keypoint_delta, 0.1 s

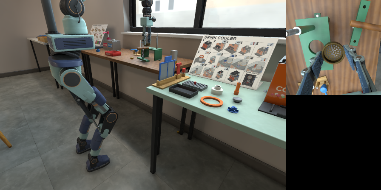R 33 114 1289, 1 100 1, -59 1 -81, 57. Base. Camera 1036, 0 42 91, 100 0 0

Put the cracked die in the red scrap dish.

R453504503483501497514500500
